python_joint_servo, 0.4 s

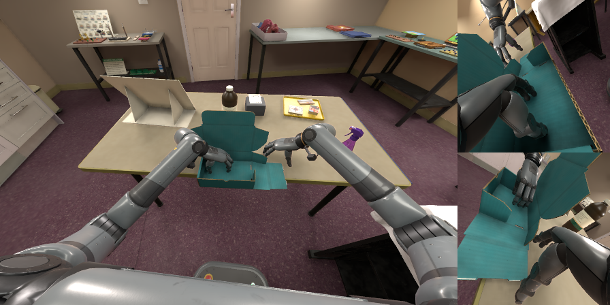R joints 32 48 -32 95 79 -65 -37, 589 -173 757, 1 3 -100, 37 93 3, 96, tips 17 -13 121, 29 106 123, 6 107 124, -18 108 120. L joints 19 29 -26 108 58 -78 -34, 518 90 739, 0 -1 -100, -29 96 -1, 65, tips 17 -6 124, 27 -86 125, 6 -88 124, -16 -87 121. Torso joints 556. Base. Head 6 49. Camera 124 7 1309, 66 6 -75, 10 -100 0
right.servo_j([0.554, 0.832, -0.564, 1.664, 1.385, -1.134, -0.651])
right.gripper.move(0.096)
right.move_thumb(0.017, -0.013, 0.121)
right.move_index(0.029, 0.106, 0.123)
right.move_middle(0.006, 0.107, 0.124)
right.move_ring(-0.018, 0.108, 0.120)
left.servo_j([0.332, 0.512, -0.446, 1.880, 1.010, -1.358, -0.588])
left.gripper.move(0.065)
left.move_thumb(0.017, -0.006, 0.124)
left.move_index(0.027, -0.086, 0.125)
left.move_middle(0.006, -0.088, 0.124)
left.move_ring(-0.016, -0.087, 0.121)
torso.move(0.556)
base.move(0.000, 0.000, 0.000)
head.move(0.097, 0.850)

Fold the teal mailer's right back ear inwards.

right.servo_j([0.482, 0.857, -0.645, 1.894, 1.209, -1.145, -0.422])
right.move_thumb(0.017, -0.013, 0.122)
right.move_ring(-0.018, 0.107, 0.121)
left.servo_j([0.327, 0.505, -0.454, 1.844, 1.016, -1.345, -0.611])
left.gripper.move(0.050)
left.move_thumb(0.017, -0.010, 0.124)
left.move_index(0.027, -0.084, 0.125)
left.move_middle(0.006, -0.086, 0.125)
left.move_ring(-0.016, -0.088, 0.121)
torso.move(0.555)
head.move(0.095, 0.849)
